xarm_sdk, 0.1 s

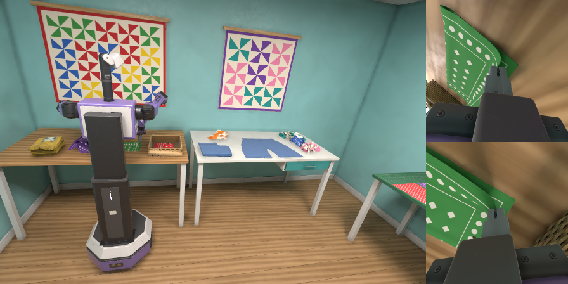R 489 -125 46, 6 15 -99, 62 -78 -8, 2. L 510 202 46, -37 -37 -85, 87 19 -46, 2. Base. Camera -1442 -371 881, 89 -23 -39, -21 -97 9
right.set_servo_cartesian([488.7, -124.6, 46.5, -175.2, -8.4, 37.8])
right.set_gripper_position(16)
left.set_servo_cartesian([510.2, 202.4, 45.9, -151.4, 14.5, 110.4])
left.set_gripper_position(17)
base.move(0.0, 0.0, 0.0)

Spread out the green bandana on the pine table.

right.set_servo_cartesian([490.2, -124.3, 42.7, -175.0, -8.1, 36.9])
right.set_gripper_position(0)
left.set_servo_cartesian([511.7, 202.5, 41.0, -151.0, 13.9, 111.1])
left.set_gripper_position(46)
